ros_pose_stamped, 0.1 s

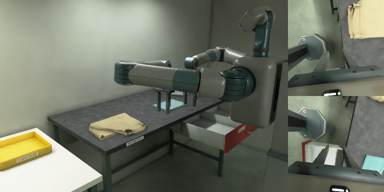R 482 -94 986, 0 0 -100, 100 0 0, 58. L 512 131 987, 0 0 -100, 100 0 0, 57. Base. Camera -320 1096 1432, 69 -67 -27, -70 -71 -2
right_pose: {position: {x: 0.4823, y: -0.0937, z: 0.9862}, orientation: {x: -0.706, y: -0.708, z: -0.001, w: 0.000}}
right_gripper: {position: 0.0581}
left_pose: {position: {x: 0.5120, y: 0.1314, z: 0.9869}, orientation: {x: 0.706, y: 0.709, z: 0.001, w: 0.001}}
left_gripper: {position: 0.0570}
base: {forward: 0.0000, left: 0.0000, turn_left: 0.000}

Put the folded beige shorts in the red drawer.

right_pose: {position: {x: 0.4818, y: -0.0928, z: 0.9865}, orientation: {x: -0.706, y: -0.708, z: -0.001, w: 0.000}}
left_pose: {position: {x: 0.5114, y: 0.1322, z: 0.9870}, orientation: {x: 0.706, y: 0.708, z: 0.002, w: 0.002}}
base: {forward: 0.0304, left: 0.0554, turn_left: 0.000}
